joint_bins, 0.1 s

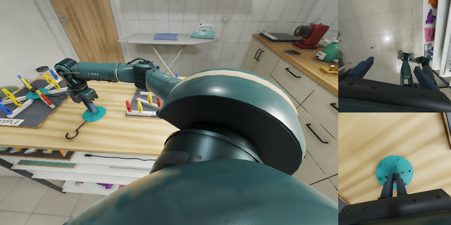R joints 75 37 -73 58 -105 90 106, 595 -320 32, 1 0 -100, -100 -6 -1, 11. L joints 127 85 -111 136 -77 99 -129, 292 319 165, 0 0 -100, 0 -100 0, 110. Torso joints 406. Base. Head -65 45. Camera 64 -74 457, 30 -64 -70, -90 -43 0

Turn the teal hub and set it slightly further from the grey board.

128 128 129 126 129 128 127 78 128 128 128 128 128 128 128 255 128 128 128 128 128 128
